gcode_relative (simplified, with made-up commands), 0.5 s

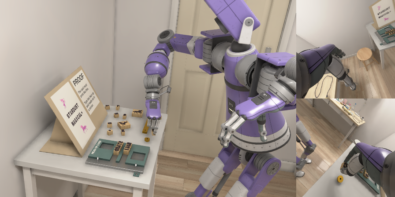R 298 -183 80, -1 -1 -100, 25 97 -1, 9, tips 15 29 124, 15 63 126, 7 44 63, -10 42 56. L 269 359 363, 0 0 -100, -98 17 0, 96, tips 15 12 123, 21 -106 124, 4 -106 125, -13 -107 122. Base. Camera 746 893 747, -32 -86 -40, -94 32 8

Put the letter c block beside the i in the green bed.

T1 G91 G1 X52.3 Y42.1 Z-0.1 A-0.1 B0.1 C-35.8 S0.0
